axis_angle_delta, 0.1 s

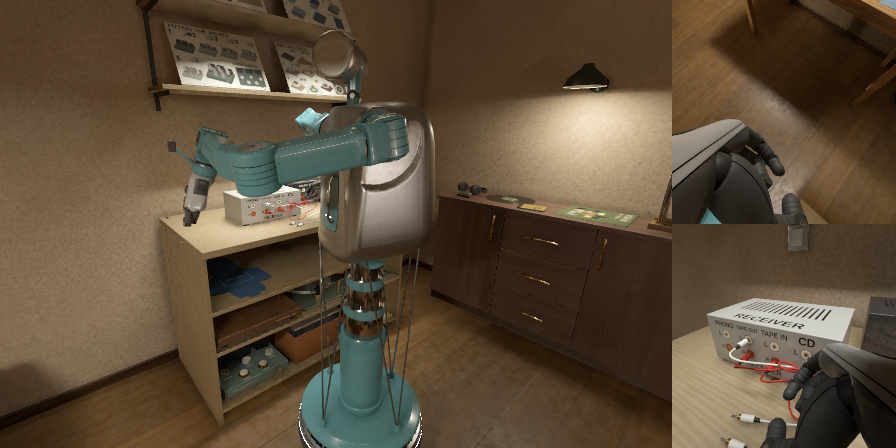R 76 -530 927, 56 37 -74, 55 -83 0, 13, tips 17 27 107, 18 67 108, 6 44 75. L 534 -8 1026, 39 -62 -68, 1 -74 67, 13, tips 17 -27 106, 18 -67 108, 7 -44 74. Base. Camera 379 963 1276, -26 -92 -29, -96 27 1

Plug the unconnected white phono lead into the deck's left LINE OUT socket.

right position: 0.5 0.4 -0.2; rotation: -0.76 0.51 0.41 0.1; gripper: 1.3; thumb: 0.0 0.1 0.0; index: 0.0 -0.1 0.0; middle: 0.0 0.0 0.0
left gripper: 1.3; thumb: -0.1 -0.1 0.0; index: 0.0 0.0 0.0; middle: 0.0 0.0 0.0
base: 0.0 0.0 0.0
